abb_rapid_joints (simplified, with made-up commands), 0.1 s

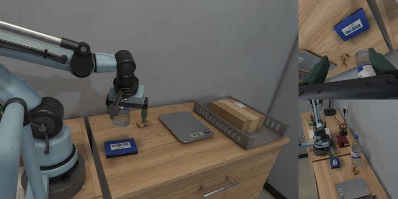R joints 5 -37 106 22 81 -68, 229 59 143, 19 35 -92, -88 47 0, 94. Camera 51 -443 450, 41 81 -42, 91 -41 8
MoveAbsJ [4.6,-36.9,106.3,21.5,80.9,-68.0], v10, fine, tool0;
g_MoveTo 93.8;

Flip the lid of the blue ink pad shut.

Stop;
